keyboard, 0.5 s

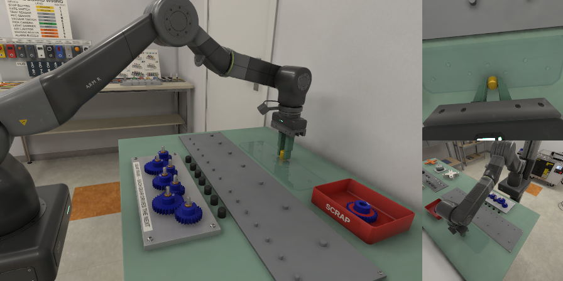R 235 313 730, 0 100 -1, -33 1 94, 21. Base. Camera 323, 1 35 93, 100 -3 0

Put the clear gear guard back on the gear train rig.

> a4 r28 s3 x21
